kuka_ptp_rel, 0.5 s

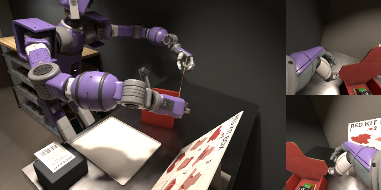R joints 102 38 -72 55 120 -50 11, 685 -138 186, -10 76 -64, 99 13 0, 26, tips 15 26 124, 24 67 125, 7 67 125, -10 40 66. L joints 96 70 -74 95 95 -32 51, 603 263 183, 21 -74 -64, -96 -27 0, 26, tips 15 -27 124, 24 -67 125, 6 -67 125, -10 -40 66. Torso joints 458. Base. Camera 818 -703 558, -37 78 -50, 89 46 5

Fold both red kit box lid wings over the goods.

R: PTP_REL {A1 -1.29, A2 -1.08, A3 -1.74, A4 5.66, A5 -3.79, A6 5.48, A7 5.90}
R: GRIP(16.2)
R: SET_thumb({thumb_x -0.2, thumb_y 6.0, thumb_z 0.0})
R: SET_index({index_x -0.2, index_y -3.3, index_z -0.2})
R: SET_middle({middle_x 0.0, middle_y -4.1, middle_z 0.0})
L: PTP_REL {A1 0.40, A2 -4.11, A3 -1.71, A4 2.32, A5 -12.46, A6 0.72, A7 13.13}
L: GRIP(16.2)
L: SET_thumb({thumb_x 0.2, thumb_y -4.2, thumb_z 0.0})
L: SET_index({index_x 0.0, index_y 5.0, index_z 0.0})
L: SET_middle({middle_x 0.0, middle_y 4.7, middle_z 0.3})
